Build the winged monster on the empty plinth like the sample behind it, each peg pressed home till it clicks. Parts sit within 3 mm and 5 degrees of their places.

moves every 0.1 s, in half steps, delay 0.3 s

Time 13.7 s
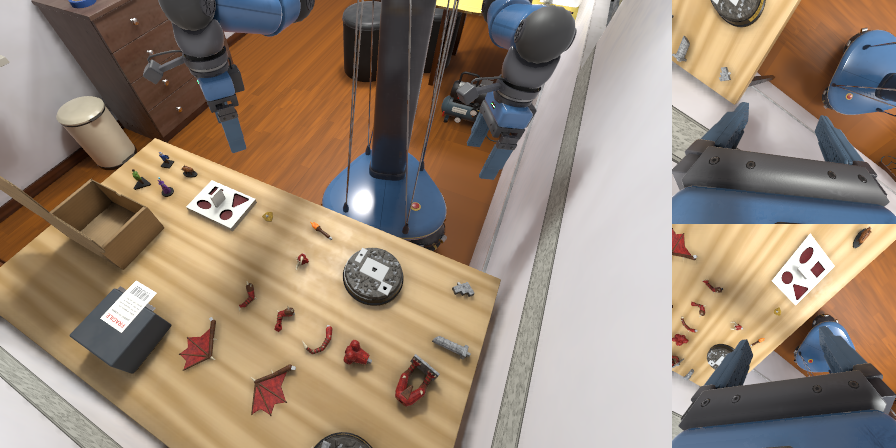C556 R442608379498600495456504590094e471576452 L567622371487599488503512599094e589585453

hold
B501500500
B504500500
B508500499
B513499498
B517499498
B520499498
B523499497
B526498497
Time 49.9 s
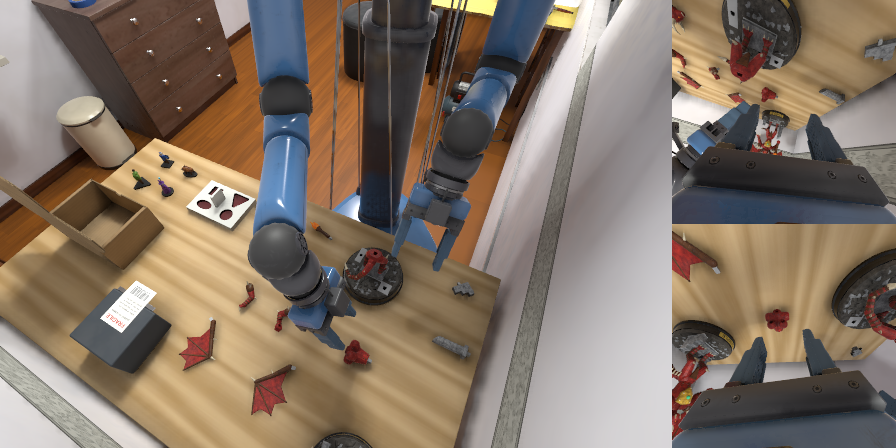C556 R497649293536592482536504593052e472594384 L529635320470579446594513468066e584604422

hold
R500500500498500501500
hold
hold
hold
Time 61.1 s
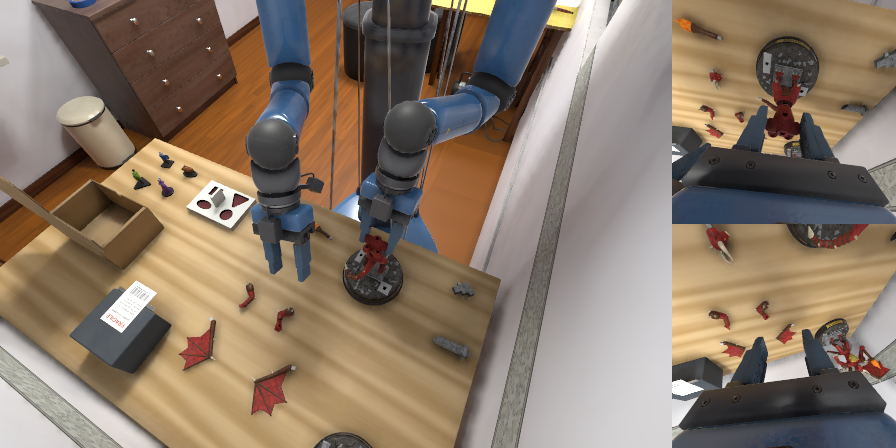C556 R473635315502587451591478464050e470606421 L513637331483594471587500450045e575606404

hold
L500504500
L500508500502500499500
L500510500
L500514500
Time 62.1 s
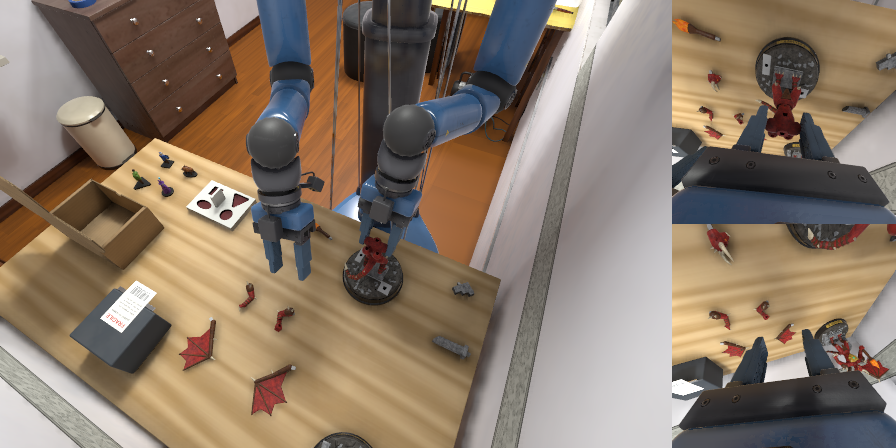C556 R473635316502587451591478464050e470605421 L513638331483594470587500450045e575606404

L500512500502500499500
L500502500500500500518
L500500500
hold
hold
hold
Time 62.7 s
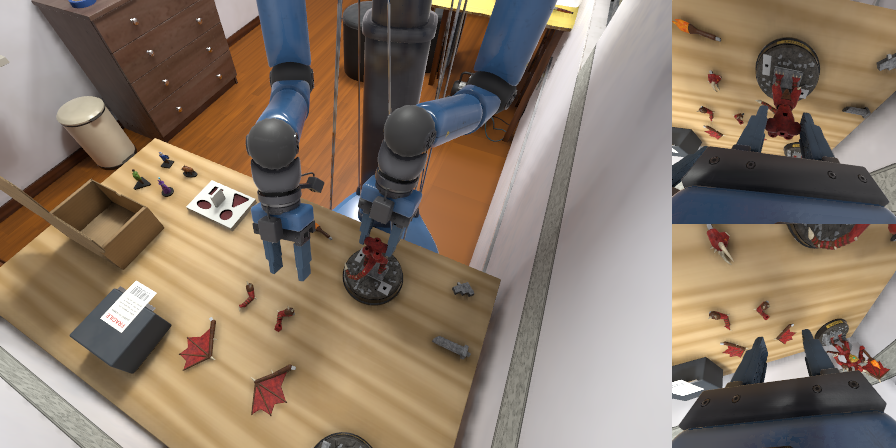C556 R473635315502587451591478464050e470606421 L513638331483594470587500450045e575606405

hold
L500496500
L504482505
L510466510500498500487
L519460507503484503500
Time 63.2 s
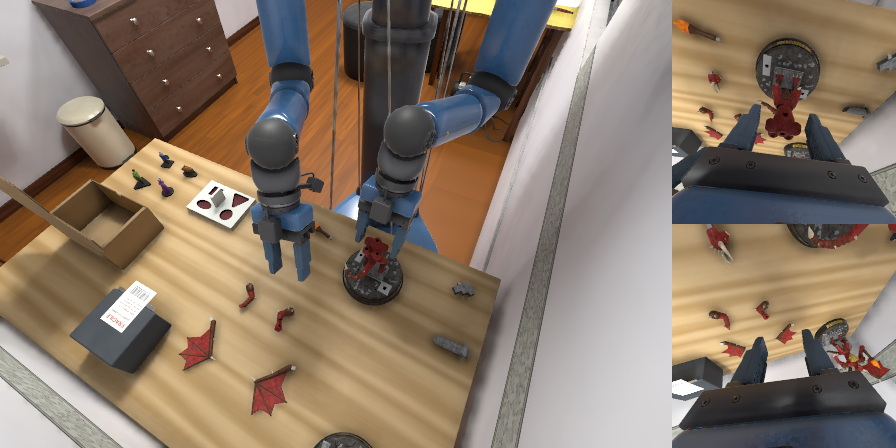C556 R473635315502587451591478464050e470606421 L513639331483594470587500450063e575606405

L528462503504466505500
L537468498507454505500
L545474494508448506500
L548478489506444508500
L549484488506444508500
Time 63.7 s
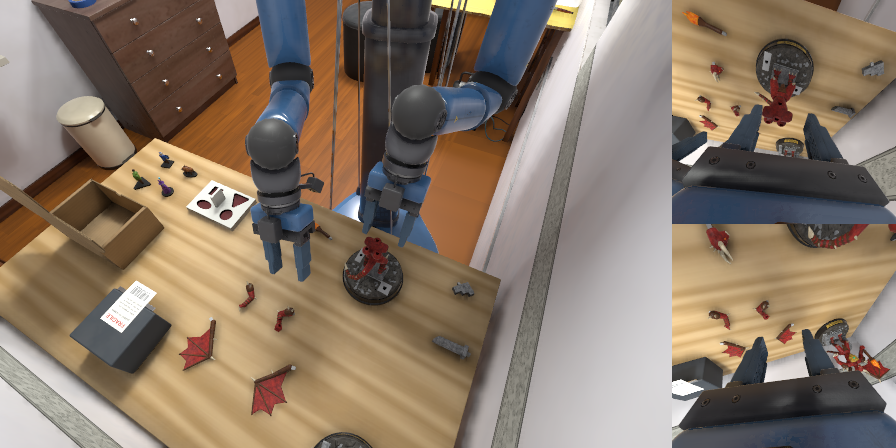C556 R473635315502587451591478464050e470606421 L517630332485594470592502462052e575606405

L551490486506444508500
L553496485506444508500
L551506486508444506500
L549514488508444506500
L545524489506444508500
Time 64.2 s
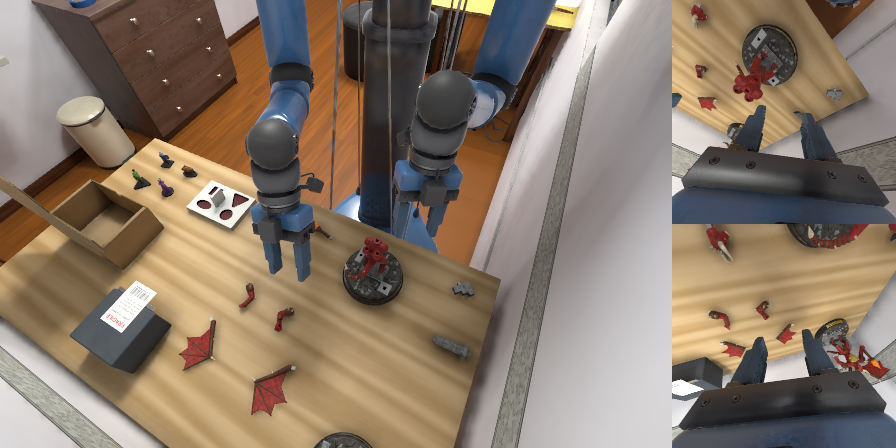C556 R473635315502587451591478464050e470606421 L530625329494595470599511513050e575606405

L542530491506444508500
L538536492506444508500
L535540492506446508500
L533544493506446508500
L532544494506444508500
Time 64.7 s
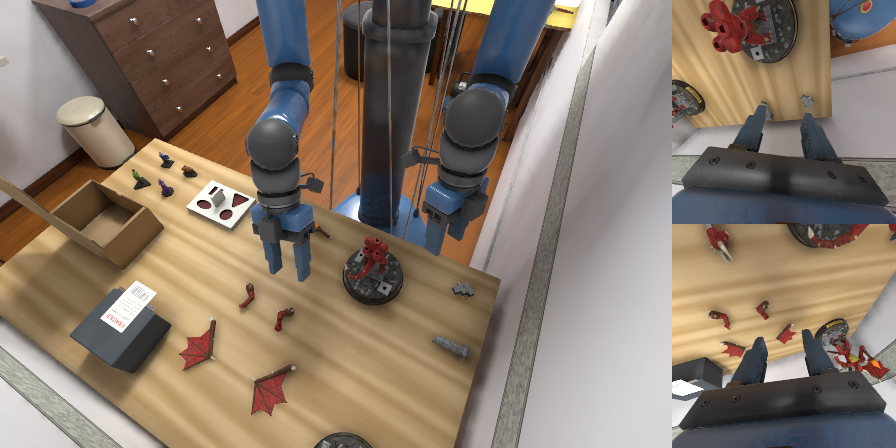C556 R473635315502587451591478464050e470606421 L543630326501597476576515563050e575606405

L529542494506444508500
L529542494508444506500
L529542494508444506500
L526542494506446508500
L525540495506448508500
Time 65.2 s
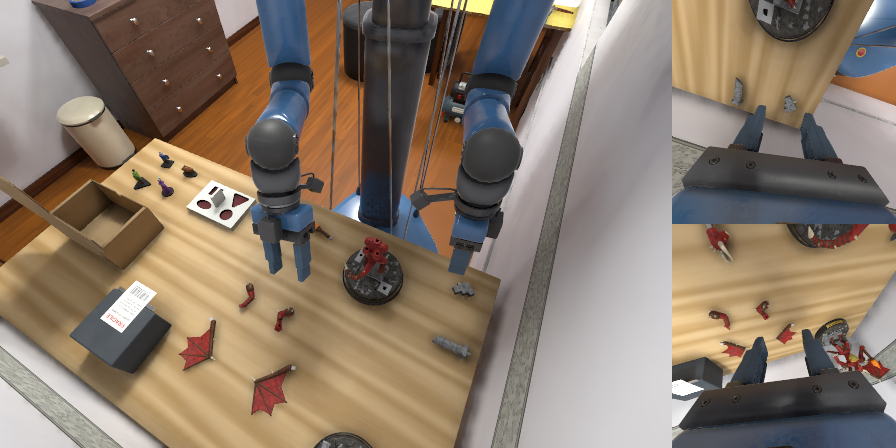C556 R473635315502587451591478464050e470606421 L553643324504599485527513595050e575606405

L522536495505454506500
L517532496504462505500
L513526497503470503500
L509522498501482502500
L504520499501492502500
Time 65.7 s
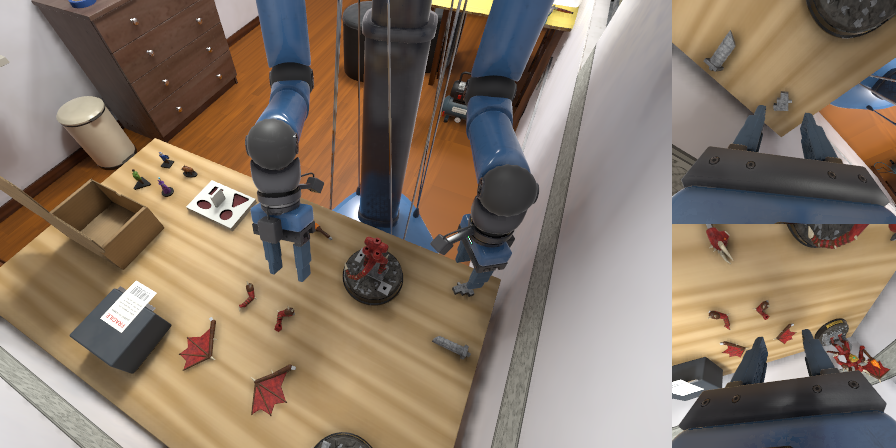C556 R473635315502587451591478464050e470606421 L560653322503600493483507598050e575606404

L503512500
hold
hold
hold
hold
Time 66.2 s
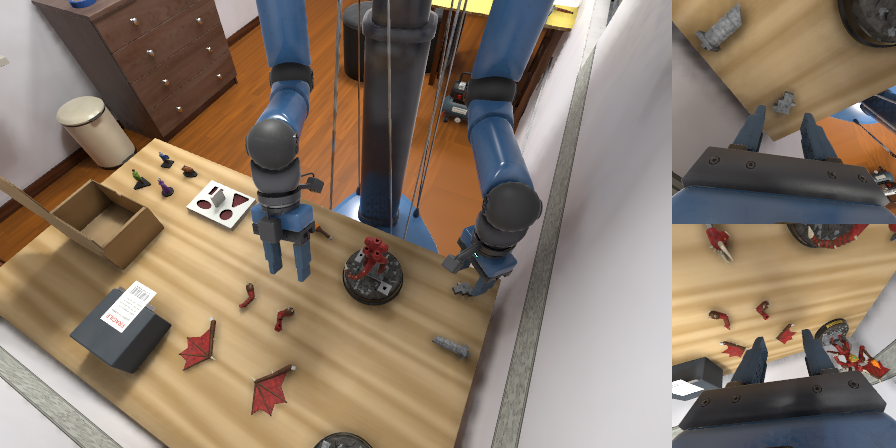C556 R473635315502587451591478464050e470606421 L562659322502600495467505594050e574606403

L499518498
L497538497498502501500
L497544497
L500540500500502500500
L500528500
L500518500
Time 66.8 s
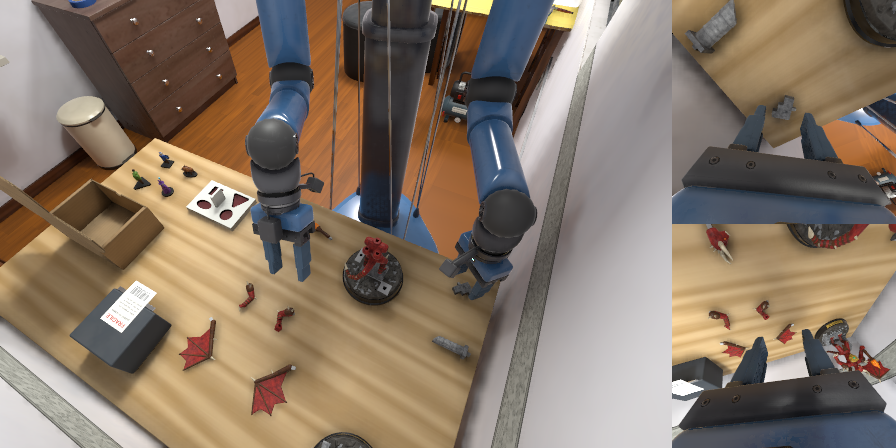C556 R473635315502587451591478464050e470606421 L561664321501600495468505595050e574606403

hold
hold
L500498500500500500460
L500500500500500500460
L500500500500500500460
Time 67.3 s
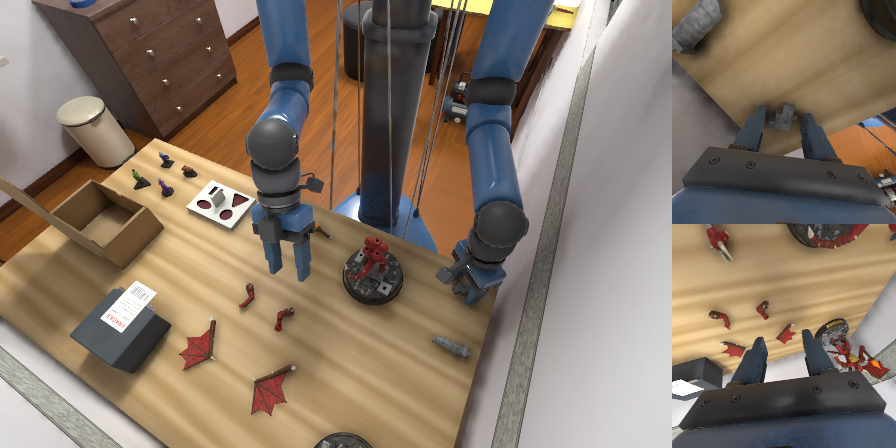C556 R473635315502587451591478464050e470606421 L561670321501600495469505595050e574606403

L500500500500500500460
L500498500500500500490
L500498500500500500490
L500500500500500500490
hold
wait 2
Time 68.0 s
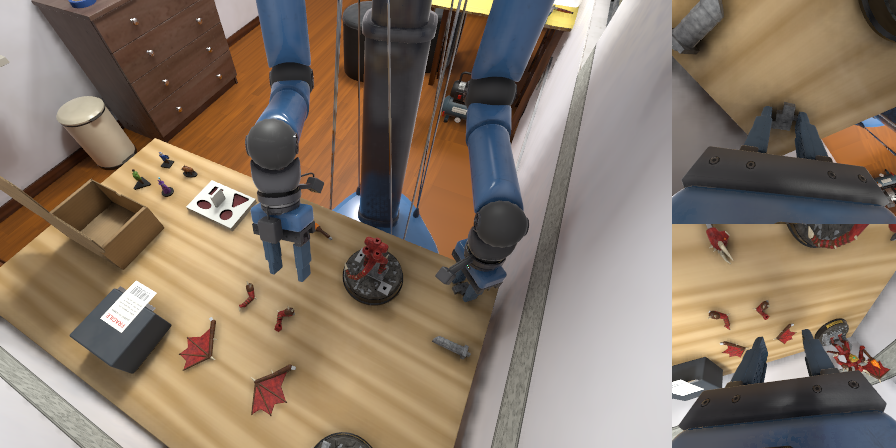C556 R473635315502587451591478464050e470606421 L561670321501600495469505595035e574606403

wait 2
R502498499496492498497 L497480500498502501500
R505496496490482498500 L494462499497504503500
R507492496486472496500 L485454497494518508500
R509490498483462496500 L474452493489532512500
R510490497478456495500 L464448491486542517500
R512488495475450492500 L455444490484548521500
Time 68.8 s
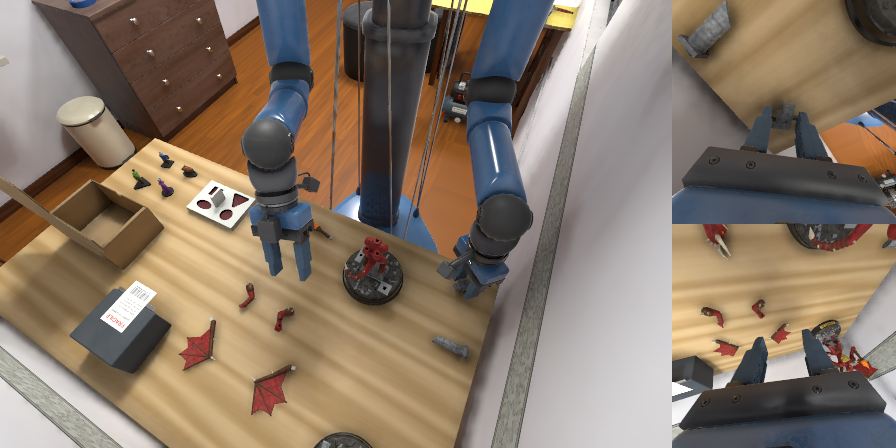C556 R474634315507585448593476474050e470606422 L560665321499600493472506596035e574606404

R512486495475448492500 L450444490484548521500
R513486497474448493500 L447446489484548521500
R513488500474448493500 L446446488484550521500
R513486500474446493500 L447446489482550522500
R513486500475446495500 L447446492482550522500
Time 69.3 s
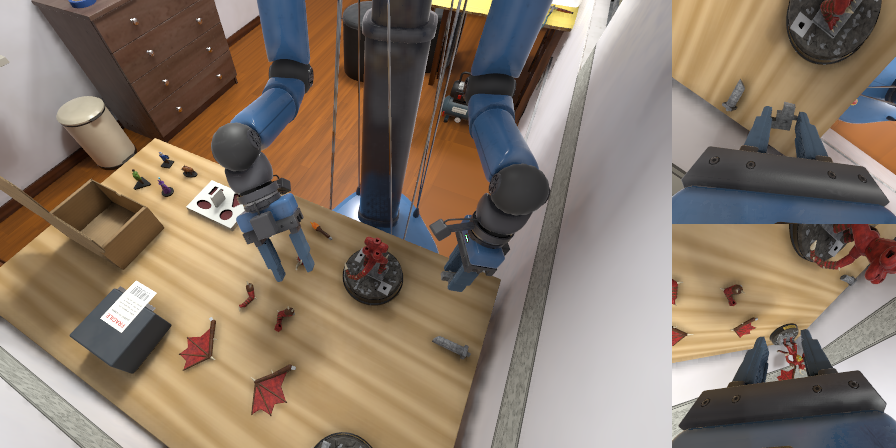C556 R477631314538571441593469522047e469606425 L549650319478596484511519598035e575606406

R514486501475448495500 L447446492484550521500
R513488503475448492500 L444450492484550521500
R511488504475448492500 L440454493482550522500
R511490504476450494500 L436464491482550522500
R511492504478456495500 L433474491484548521500
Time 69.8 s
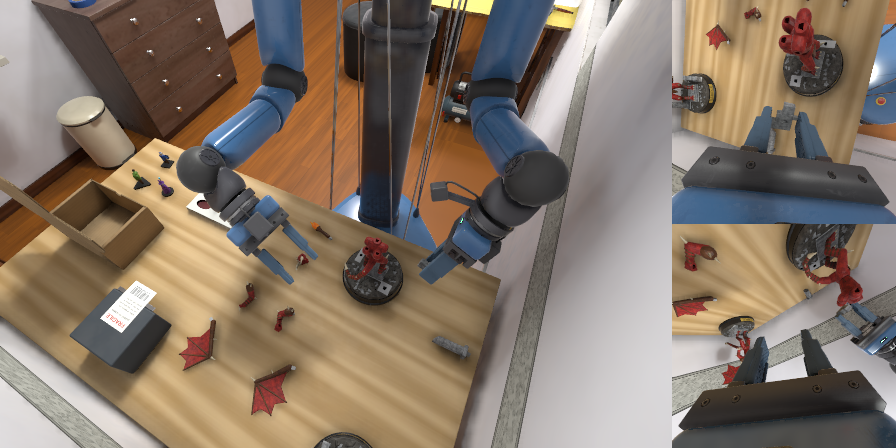C556 R480627314572553455563477574047e465605415 L532634316449585487551542575035e574606400

R513494503483466496500 L428484492484548521500
R514496501487474497500 L428494495484550521500
R517500499493484498500 L431502495482550522500
R519506498 L432508494482548522500
R513504497 L438510494484544518500
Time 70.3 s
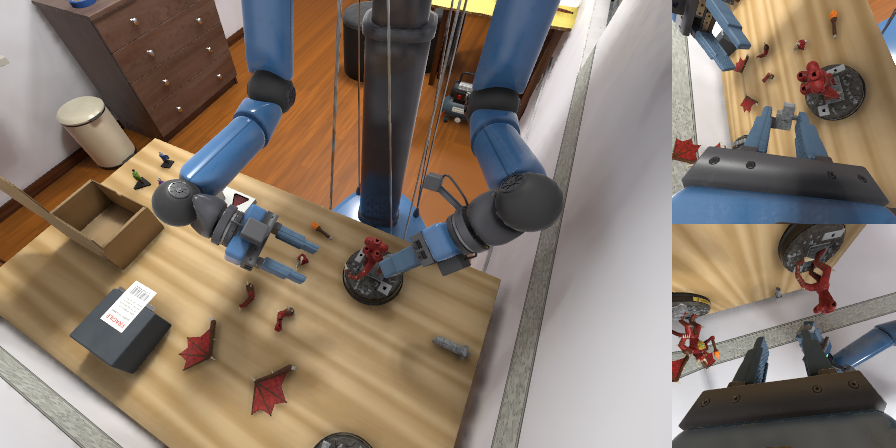C556 R483625315587543475532489594047e461602405 L515628314431573501567562541035e572605390

L444510495486540517500
L453508497487534516500
L463506497489528512500
L475504498492520506500
L484502500495512504500
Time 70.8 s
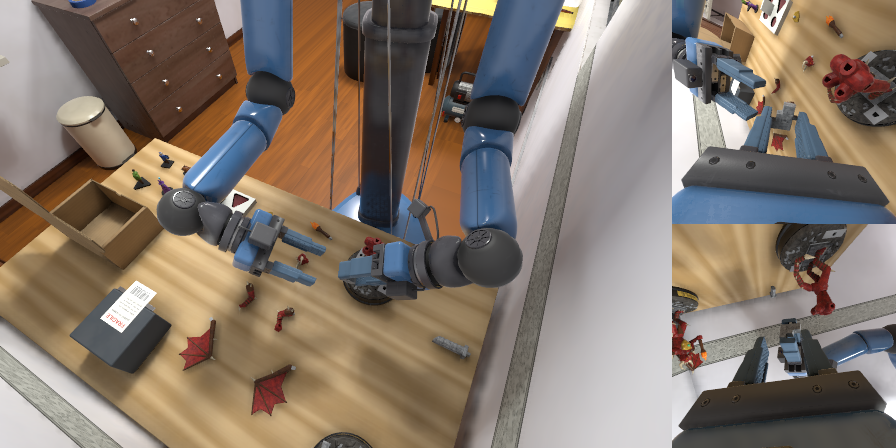C556 R486626314588542478528491596047e461602402 L498630312424561523563578503035e566601376

L493500501497506503500
hold
hold
hold
hold
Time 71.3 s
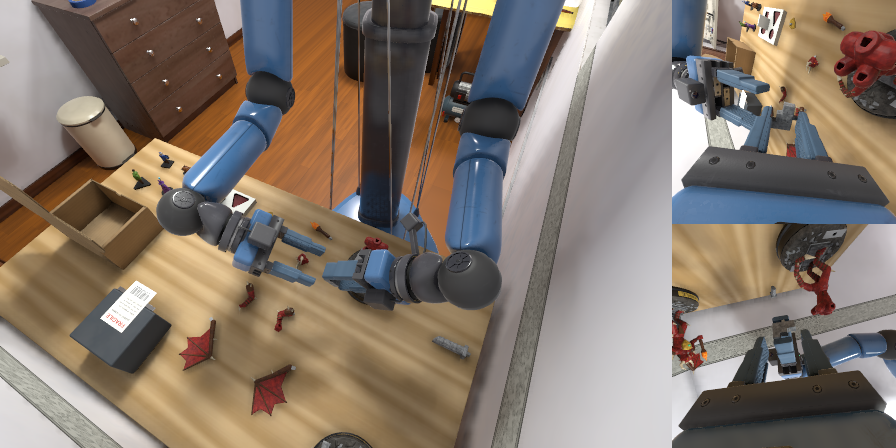C556 R486626314588542478528491596047e461602402 L493631312424558530558581490035e563599370

R513506497
R527512495
R532514494502502499500
R526512494
R520508496
R512506498
hold
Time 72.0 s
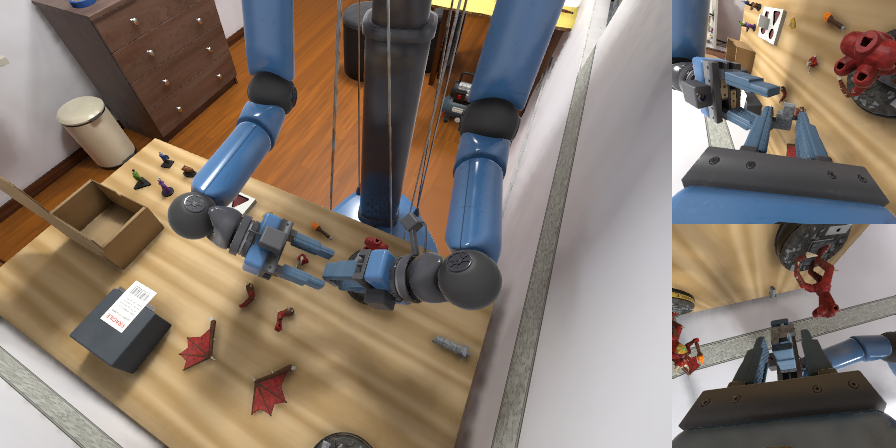C556 R492629313588542478528490595047e462602403 L493631312424558530558581490035e563599370

R502500499
R500498500500500500460
R500498500500500500460
R500500500500500500460
hold
R500498500500500500464 L500500500
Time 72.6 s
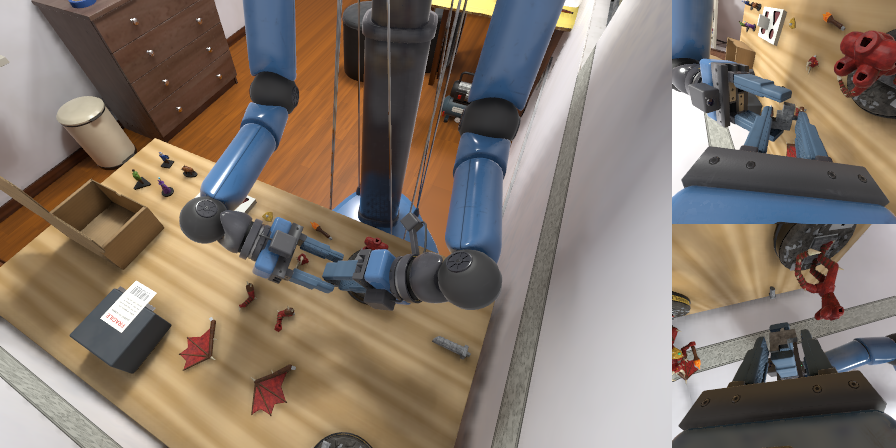C556 R494630312588541478529490595047e463602403 L493631312424558530558581490035e563599370

hold
hold
hold
hold
hold
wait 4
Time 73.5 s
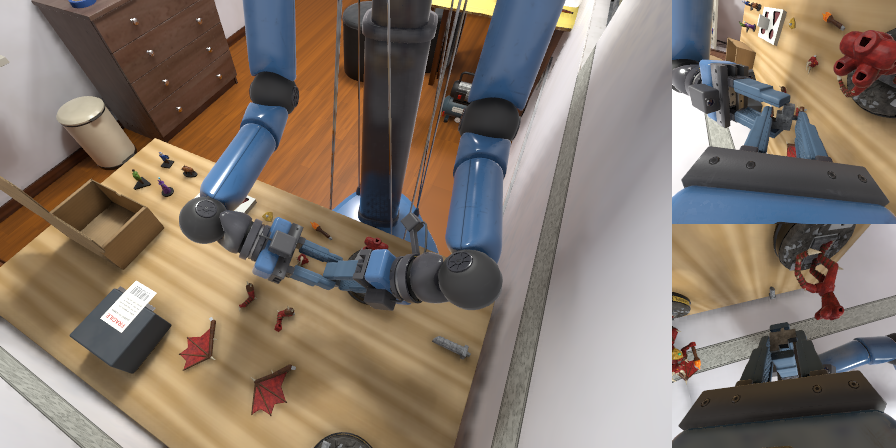C556 R494630312588542478529489595034e463602402 L493631312424558530558581489035e563599370

hold
R501498502
hold
hold
L500500500502500499510
L500500500502500499509
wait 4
R502498512501500504500 L506494498
R503496529502502509500 L519484492
R505494553504504515500 L531482484493496495500
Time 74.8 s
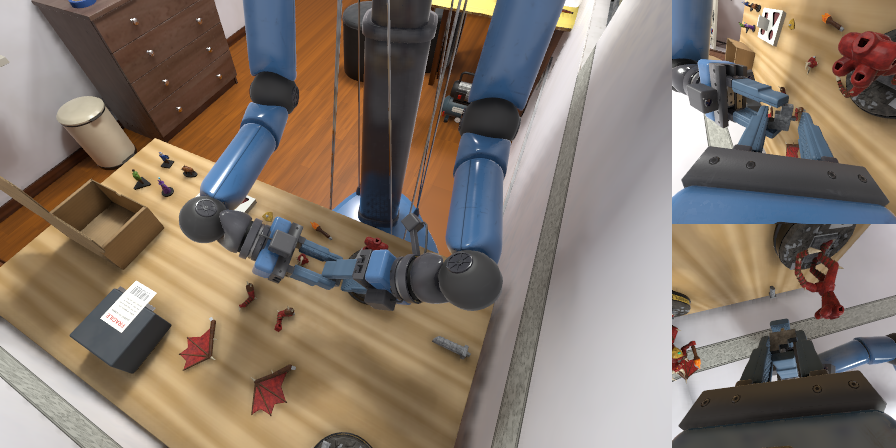C556 R494629312588541478529490595034e463602403 L493631312425558531558581490043e563599370

R502492581508506522500 L541484471483490488500
R502494612510506528500 L550490456471484480500
R496498498499500498500 L498498501500500500500
hold
R496498498 L499500498503496500503
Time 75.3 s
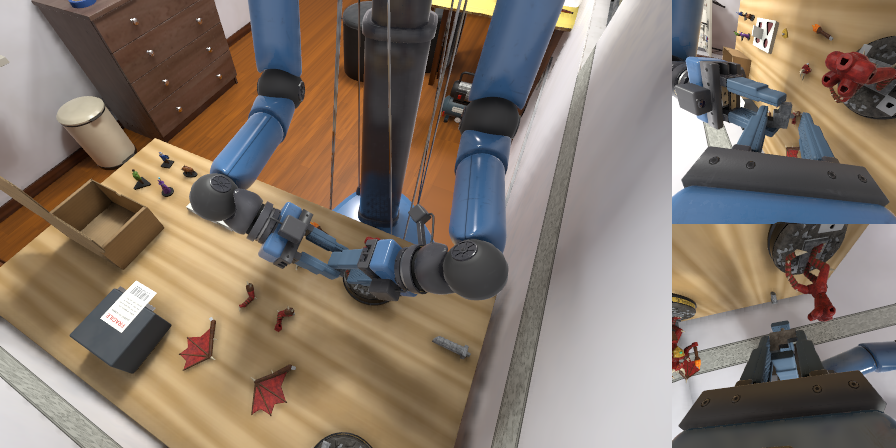C556 R496628316583549474534492594035e465604409 L496630315427560533559579485045e564599372

hold
hold
L510492500
L521486493
L529478489500500500497
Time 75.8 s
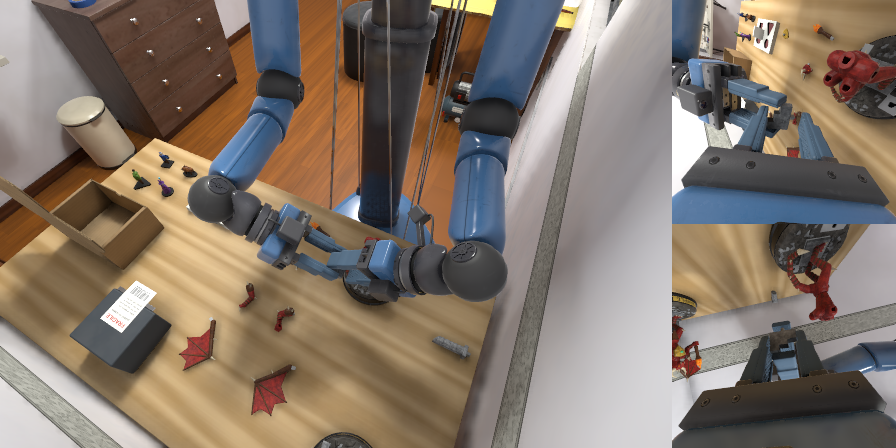C556 R496628315583549474534492594034e465604409 L496630315427560533559579485044e564599371

L534470485
L537466482
L538468484
L524480491
hold
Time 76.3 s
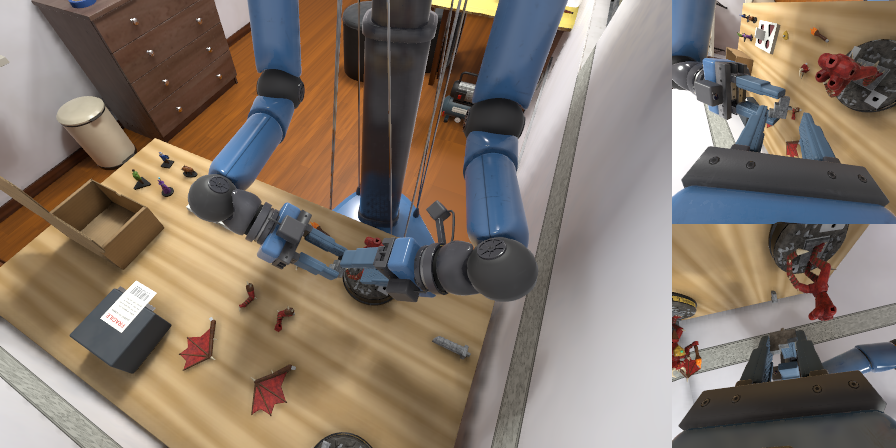C556 R496628316583549474534492594034e465604409 L503624312427560532559579485045e565599370

hold
hold
L500500500
hold
hold
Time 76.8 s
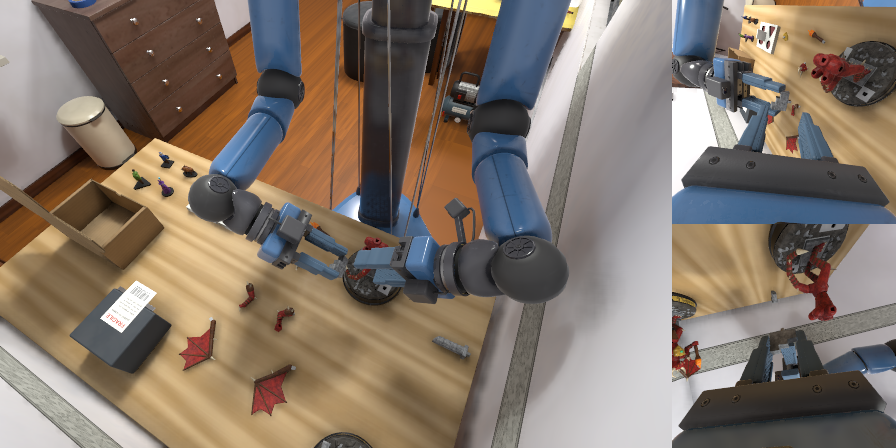C556 R496628316583549474534492594034e465604409 L507621311427560533559579485044e567598368

R501496520501500504500 L504504499492498494500
R502492540503502510500 L507510496484494487500
R503486560504506517500 L512518495478492482500
R504486577506506523500 L519522495471490477500
R511494592509508526500 L522524492463488471500
R518512594509508529500 L525528490458486468500
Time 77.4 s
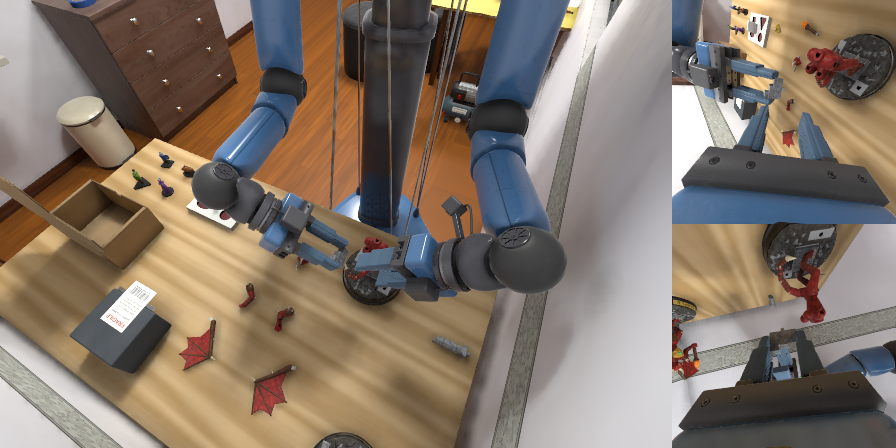C556 R496627321580554473536493593034e466604413 L508622310430567526564574481044e567599370

R528550565509508529500 L527528488458484468500
R536584528509508529500 L527526488458484468500
R534594503509508526500 L525526487462486469500
R526588491508508525500 L523522487466488471500
R520576489507506521500 L520516489470490476500
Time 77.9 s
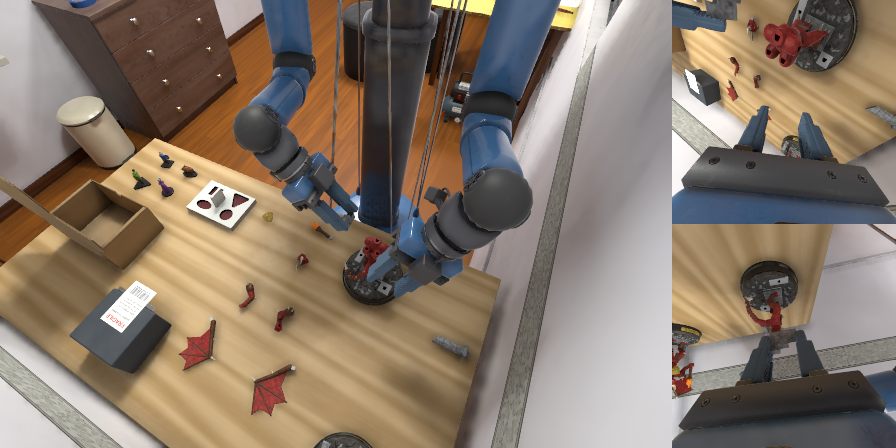C556 R501633342560575472545496589034e470606435 L515630307452587489585543469044e568603383

R515560493504504515500 L516512494475492482500
R509540498502504509500 L512508495483494488500
R503526500 L509504498488496492500
R498514501
hold
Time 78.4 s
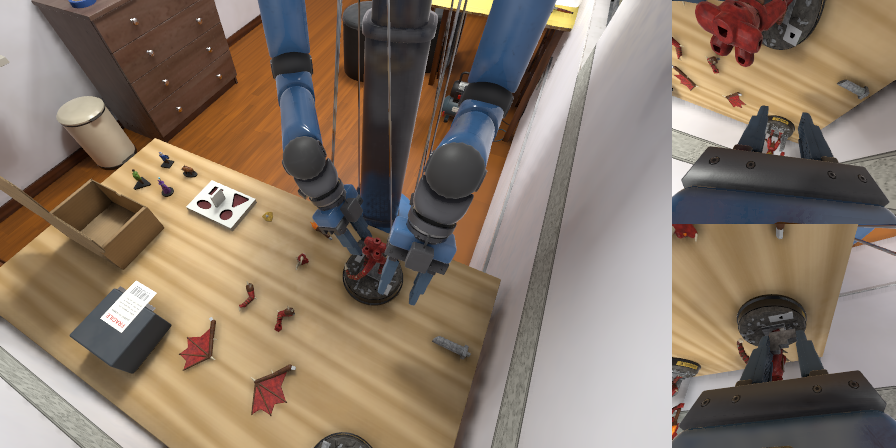C556 R507654340543586474550500586034e469606434 L520635304474588460594514469044e570605395

R500500500 L499500498
hold
hold
hold
R502504499499500498500
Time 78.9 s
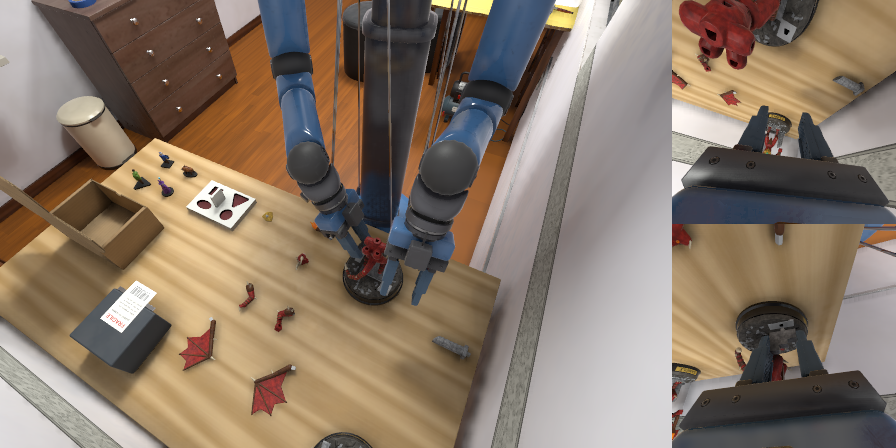C556 R507656340542587474551501586034e469606434 L521635304477587457595510470044e571606397

R500508497
R502510499
R502508499
R500506500
R498506501
hold
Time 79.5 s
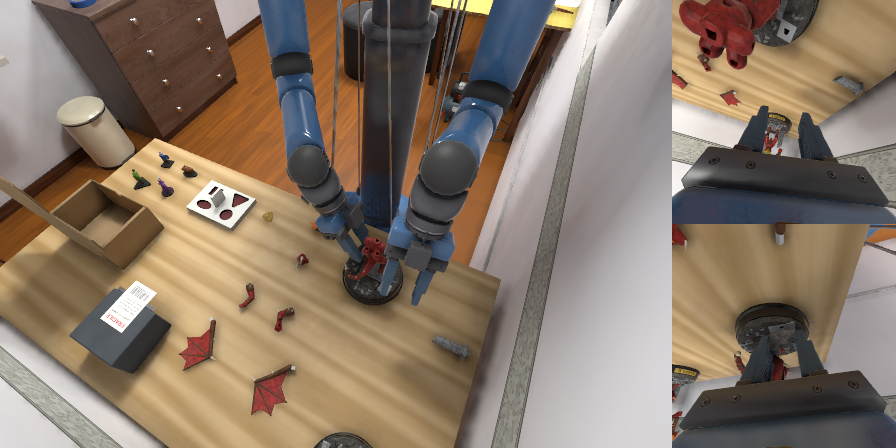C556 R507658340543586474551501586034e469606434 L521635304477587457595511470044e571606397

hold
hold
R501504502
R501510502
R501512502
R501514502
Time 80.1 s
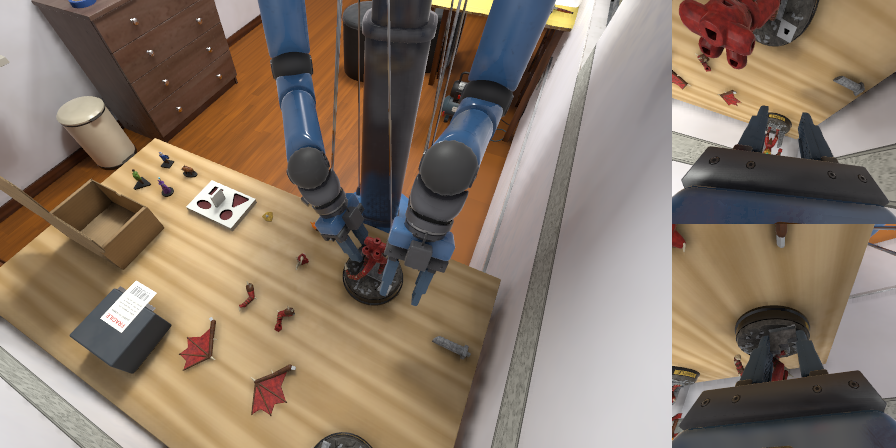C556 R507659340543586474551501586034e469606434 L521635304477587457595511470044e571606397

R501518502501500502500
R501522502
hold
hold
R501510502
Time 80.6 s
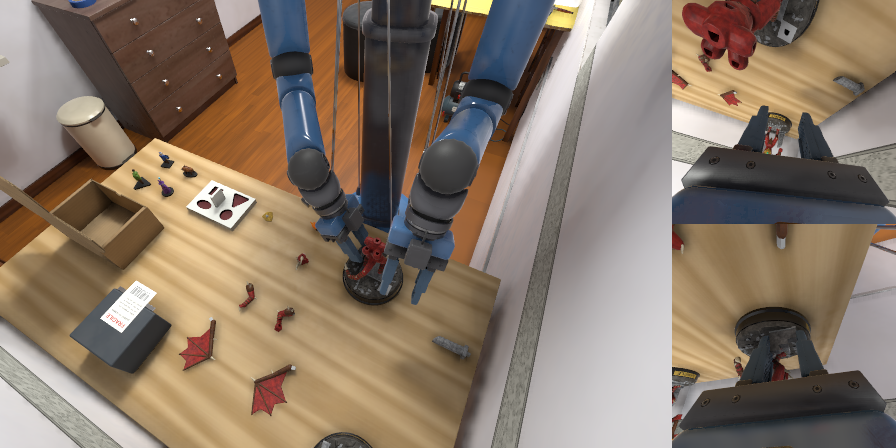C556 R507660340543586473551501586034e469606434 L521635305477587457595510470044e571606397

R501500502500500500513
R501498502
hold
hold
hold
hold
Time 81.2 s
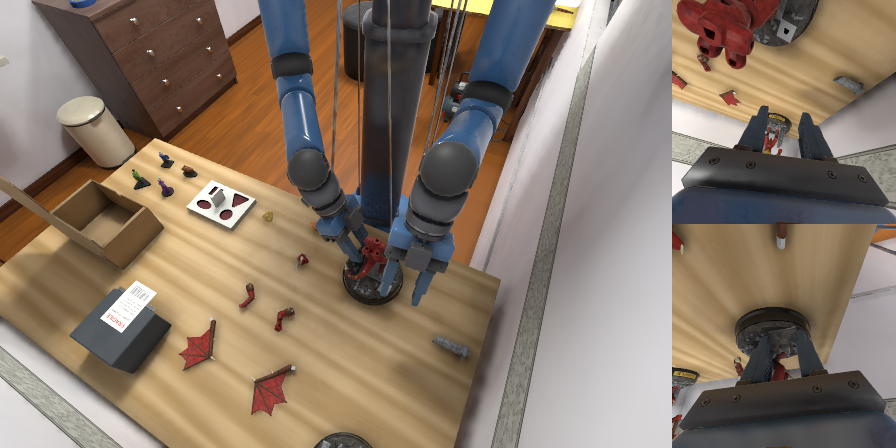C556 R507660340543586474551501586034e469606434 L521635304477587457595511470044e571606397

R498498501 L497500500499502498487
R491484505 L484496503499508496500
R480468511498500501500 L467490507499518493500
R463454518495508507500 L446484511498528491500
R445448525490516513500 L432484512498536488500
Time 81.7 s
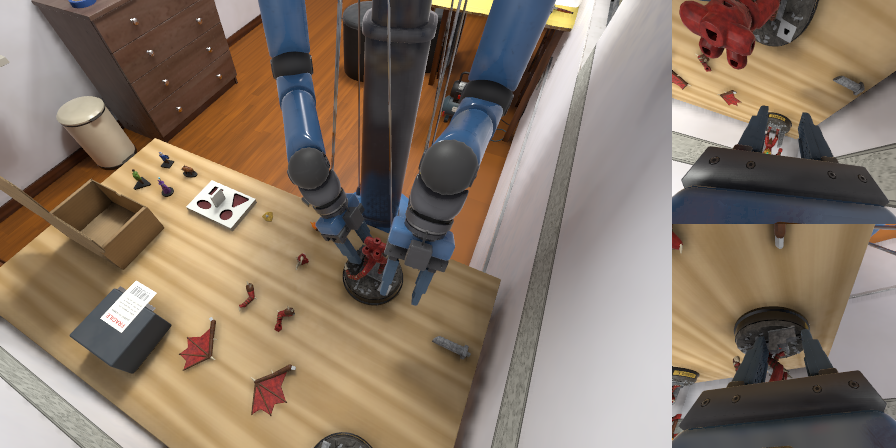C556 R507660340543586473551501586047e469606435 L520635304477587456595510469044e571606397

R427446531484524518500 L415488513496544485500
R414446535481528524500 L406496515494548484500
R413448536481528524500 L406516518496550483500
R420454532484526521500 L410536517496552483500
R434464526487522519500 L419554515496552483500
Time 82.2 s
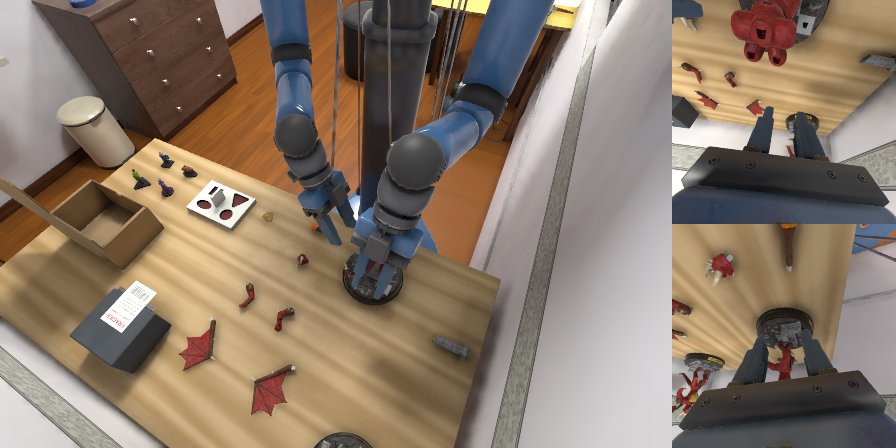C556 R495648346532587463560512579047e468604447 L505632307474588462583500444031e565604391

R447472521489516515500 L428566513494550484500
R462480516492512509500 L438568510496546485500
R475486510495508507500 L445562509497544487500
R488492505 L455552506497536490500
L467544504496528493500
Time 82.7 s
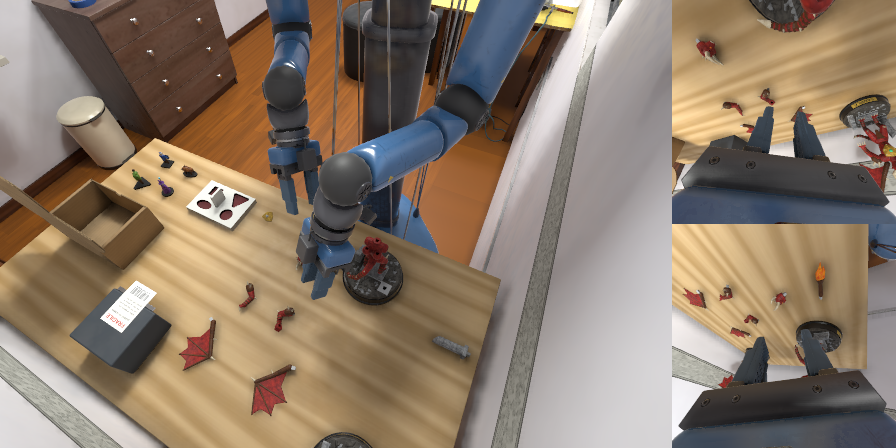C556 R475636354506584446571534562047e468599464 L481643311473592470546485412031e554601383

L478532502498516494500
R500500500 L487522500500506497500
L496512498500502500500
hold
L500500500
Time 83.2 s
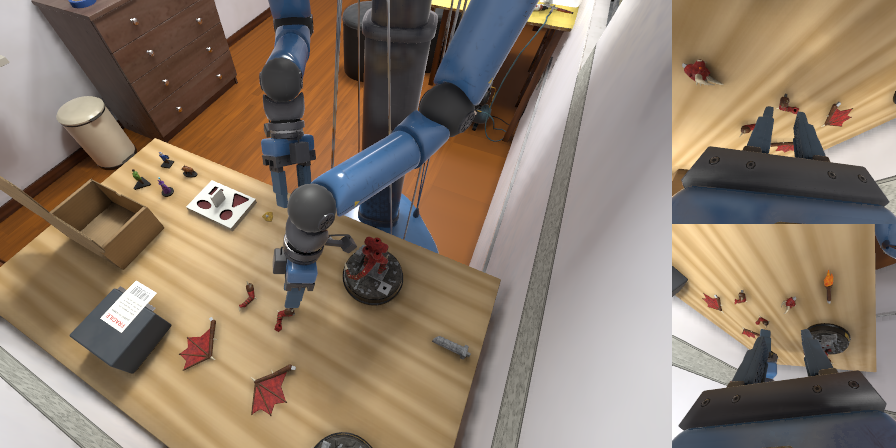C556 R472634355502583444572537559047e469597467 L470656312474594476516480403031e546597379

hold
hold
hold
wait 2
R500502500
hold
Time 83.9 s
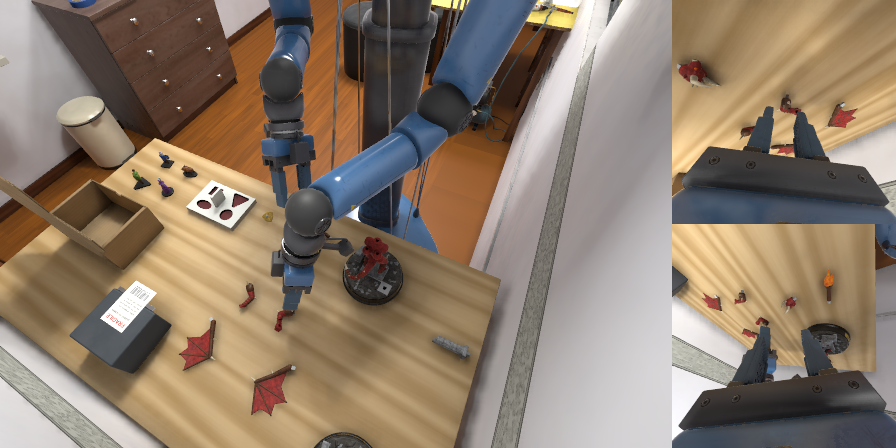C556 R472634355502583444572537559047e469598467 L469658312474594476515480403031e545597378

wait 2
L495518494
L490534488500498500500
L489540486
L490536488
L494528492
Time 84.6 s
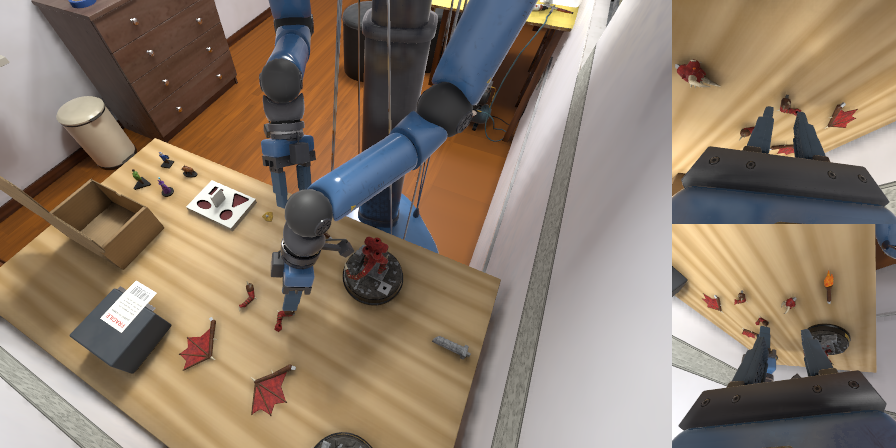C556 R472634355502583444572537559047e469597467 L469659312474594476515480403031e544597378

L495516497
hold
L500500500
L500498500498500501470
hold
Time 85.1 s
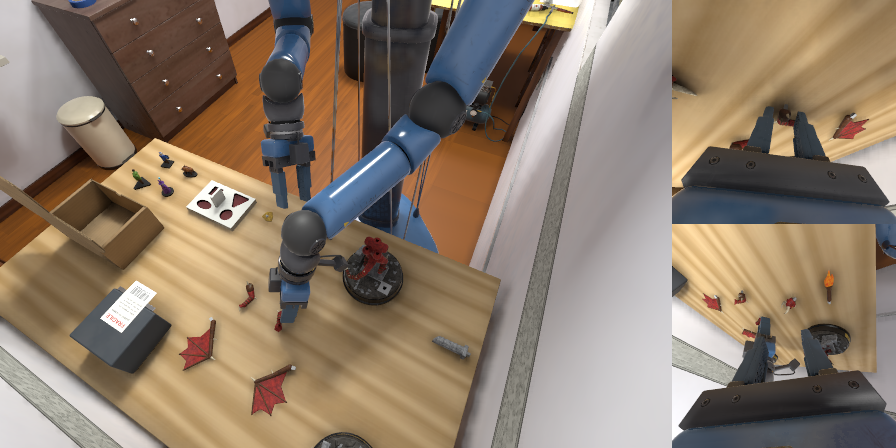C556 R472634355502583444572537559047e469597467 L466668309474594476516480403031e540594374

L500500500
hold
hold
hold
hold
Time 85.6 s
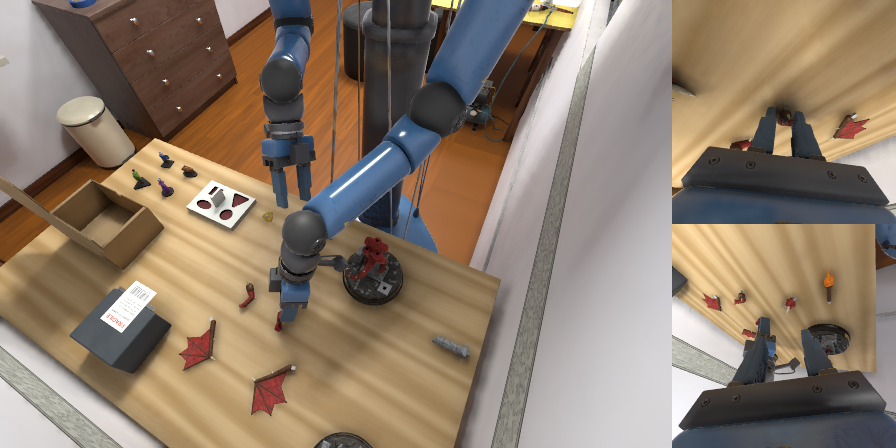C556 R472634355502583444572537559047e469597467 L466668309474593476516479403018e540594374

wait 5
L503482500
L507464499503496500500
L514462499508482501500
L523466496517468502500
L532468494521460503500
L538468492524454504500
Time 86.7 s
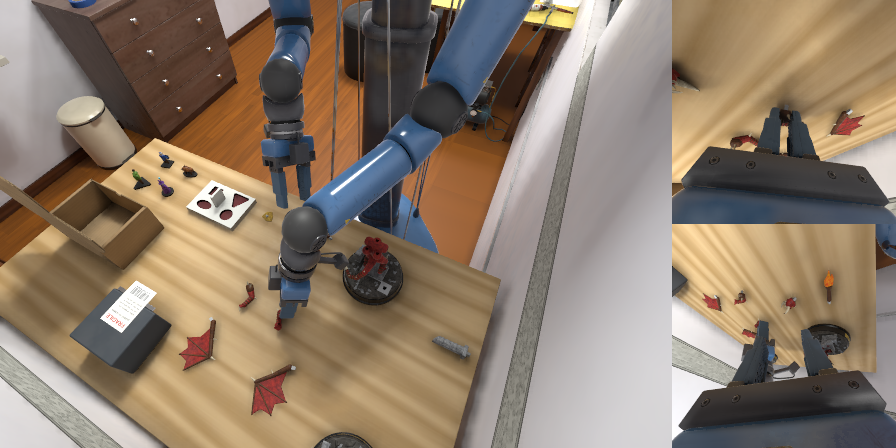C556 R472634355502583444572537559047e469597467 L467664309474593476517480404015e541595375

L542470494524452504500
L543470493524452504500
L546472493525452502500
L545474494525452502500
L540476492524456504500
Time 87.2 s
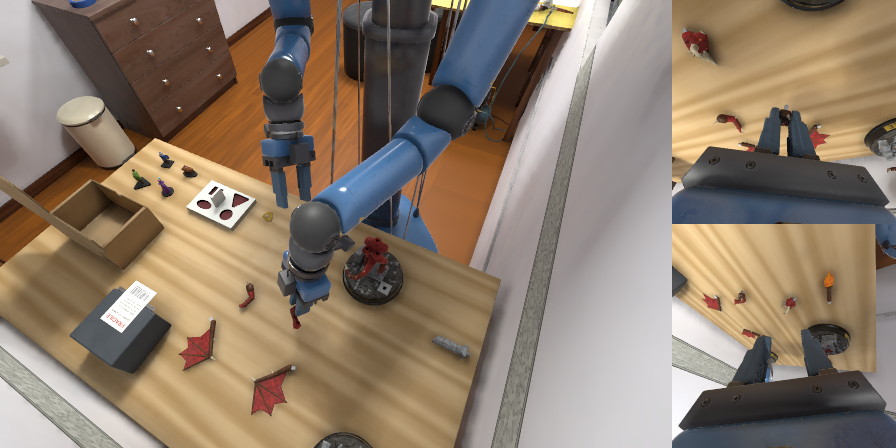C556 R472634355502583444572537559047e469597467 L476655307478596485553499415015e544595373

L538478492521460503500
L532480494517466502500
L524484498514474501500
L517490499510482502500
L512494498506488501500
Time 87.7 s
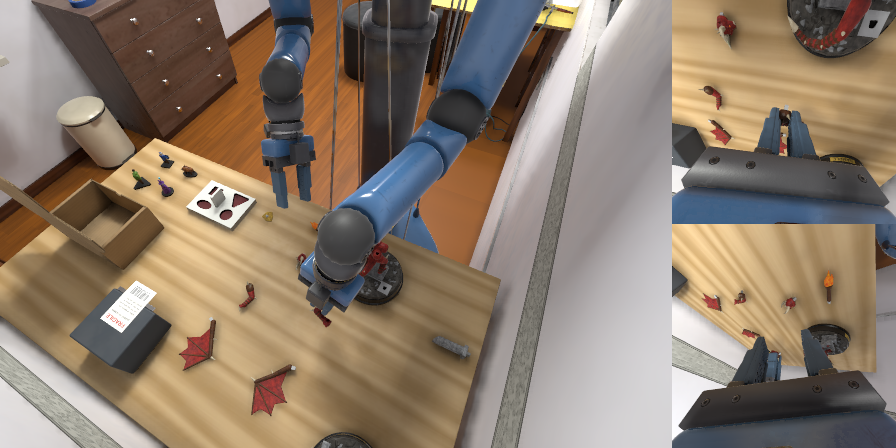C556 R472634355502583444572537559047e469597467 L488648305479598499585518450015e549595370

L504496499503494500500
hold
hold
L500500500
hold
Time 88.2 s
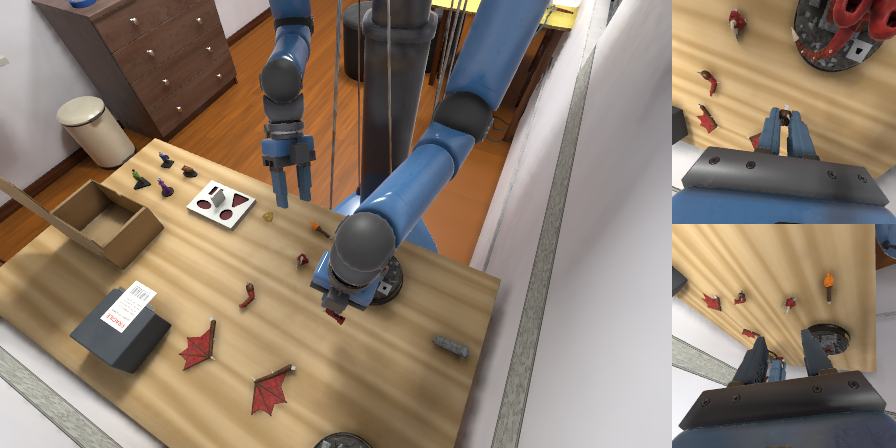C556 R472634355502583444572537559047e469597467 L492646305478597502590522463015e550595369

R500490500e498490501 L501490502e500492500
R500476500e498476501 L500476500e500476500
R501462502e498462501 L500462500e500462500
R501450502e497458500 L500450500e500458500
R500446500e499458498 L500446500e499458498
R500452500e499460498 L500452500e499458498
R500458500e498458501 L501458502e500460500
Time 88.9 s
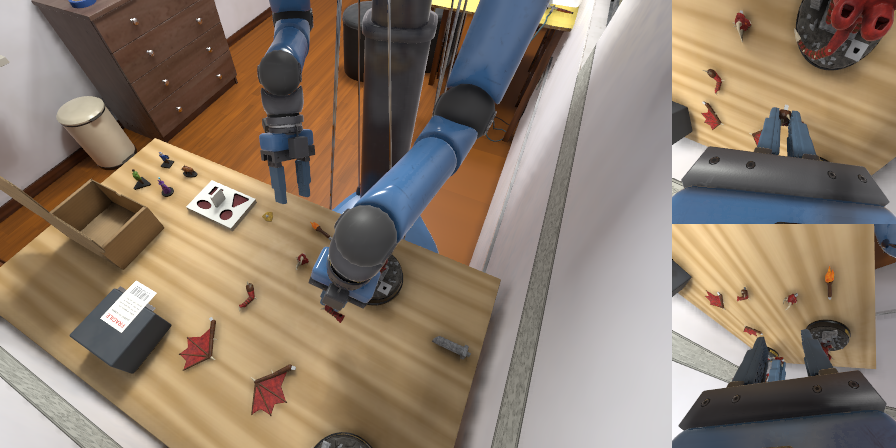C556 R472629355502583444572538559047e469593467 L491641305477597502590522463015e550591369

R500460500e498458501 L501460502e500460500
R500462500e498458501 L500462500e500458500
R500468500e500458503 L500468500e500458500
R500482500e498468504 L500482500e500470500
hold
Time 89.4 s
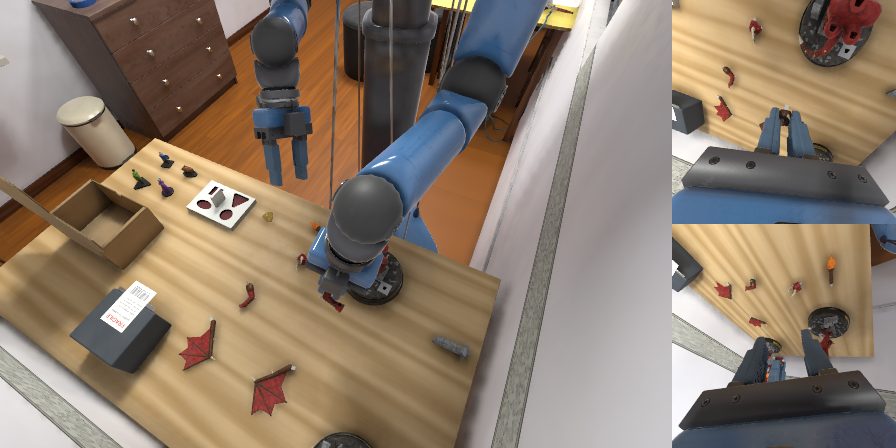C556 R472616355502583444572538559047e469581467 L492628305477597502590522463015e550579369

hold
hold
hold
hold
B499497504
